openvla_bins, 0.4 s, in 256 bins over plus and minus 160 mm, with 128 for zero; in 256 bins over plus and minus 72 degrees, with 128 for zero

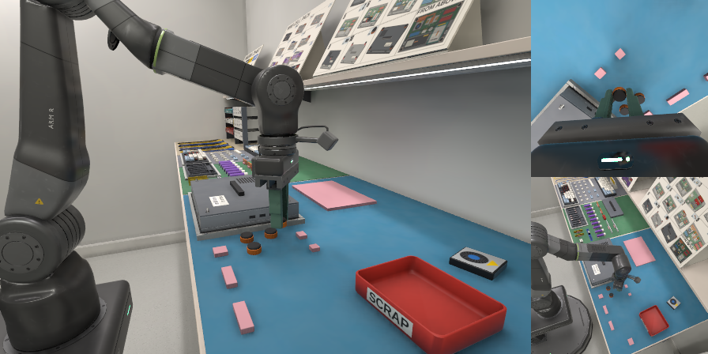R 26 75 535, 3 97 25, -34 24 -91, 24. Base. Camera 256, -3 -97 -24

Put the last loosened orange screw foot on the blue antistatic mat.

127 153 124 129 149 133 47 128 128 128
